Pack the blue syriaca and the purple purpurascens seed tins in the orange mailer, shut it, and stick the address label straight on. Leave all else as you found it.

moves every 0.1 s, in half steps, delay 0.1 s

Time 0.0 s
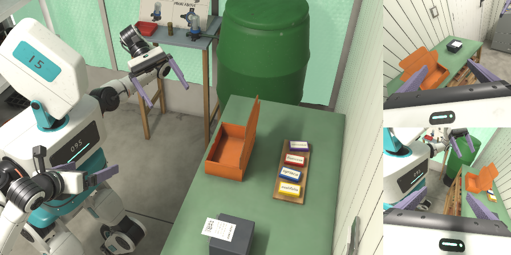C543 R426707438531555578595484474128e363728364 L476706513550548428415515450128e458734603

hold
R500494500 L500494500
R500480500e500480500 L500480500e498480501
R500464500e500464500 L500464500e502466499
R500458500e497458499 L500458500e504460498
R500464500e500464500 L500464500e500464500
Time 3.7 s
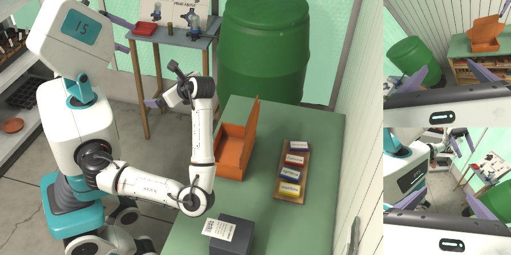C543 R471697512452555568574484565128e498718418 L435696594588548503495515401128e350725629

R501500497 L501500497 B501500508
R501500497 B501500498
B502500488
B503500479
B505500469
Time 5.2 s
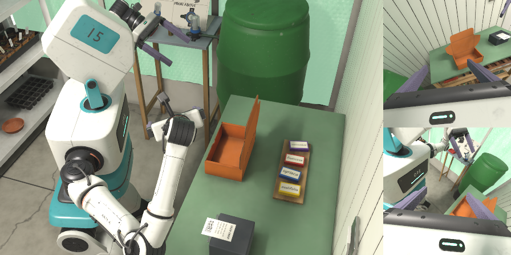C543 R480697472491555583596484521128e458718377 L490696562578548460448515416128e431724634

B512499422
B512499425
B511500429
B510500433
B510499438
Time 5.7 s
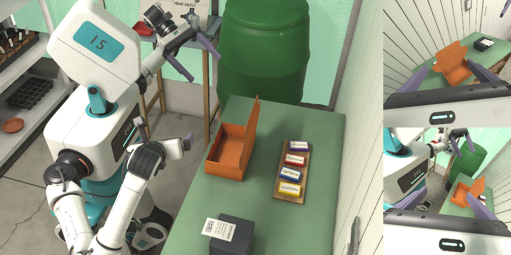C543 R476697450515555582598484493128e428718365 L510696533564548440426515434128e474724619

L498500501 B509499445
B507500453
R499500503 B506500461
B505500470
L501500502 B503500479
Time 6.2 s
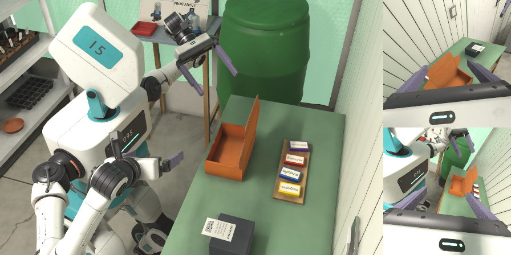C543 R470697437529555579596483477128e409718361 L518696513552548430416515448128e498724603

R501500502 B502500488
hold
hold
R502500499
hold
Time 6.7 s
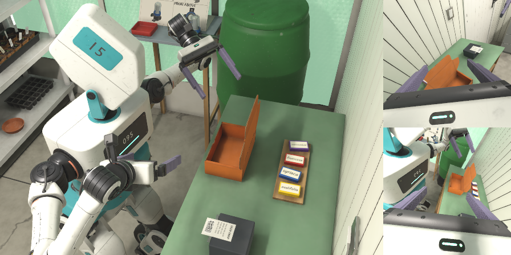C543 R470697436530555578595484475128e407718361 L519696511551548429415515449128e500724601

R500500500
L500500500
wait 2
R505510506499502503488 L512506510502498504496
R512522514497506504460 L525516523504496507484
R525540528493510508460 L543528541507492510500
R533556540490512512460 L559538558512486514471
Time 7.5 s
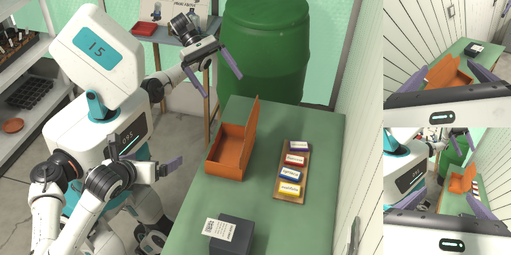C543 R471700438531557576595485472116e408718361 L523699515551551430416513448126e502729600

R538566546491516513460 L571544568513484518500
R541570547489518514460 L574546569514484520487
R542570549489518514472 L576548565514482520500e491514504
R540570549489518514500 L583548560514482520486e486498512
R538566546489516514500 L587546546514482520500e486478516
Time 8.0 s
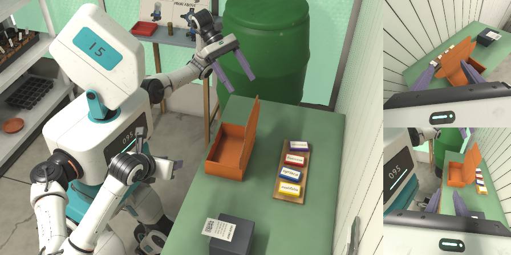C543 R482719451533569565591495459038e419717365 L543711532549567445422505437076e501734599

R534560541490514512500 L591542531516480519491
R527546532493512508500 L593538503516480519500
R520534522495510507500 L591532477514482520500
R512520512 L580530454513482518500
R504508505 L568530438512482516500e503336461
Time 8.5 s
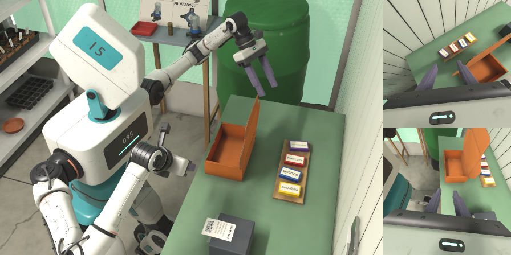C543 R490732460533576555586500449038e428715369 L567722534540584463433499426063e498705602

R500502500500502500500 L551532422512484514500e524364430
L536536409512486514500e536394411
R501500502 L524542404509486513500
L513544400509486513500
L503548403509488513500
